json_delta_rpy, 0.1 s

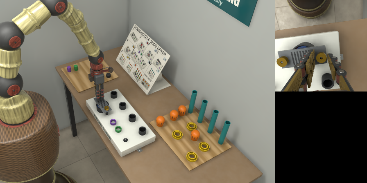R 461 188 872, 0 0 -100, -15 99 0, 33. Base. Camera 228 -1116 2144, 25 68 -69, 95 -31 4

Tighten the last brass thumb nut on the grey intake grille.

{"arm": {"grip": 0.17}}
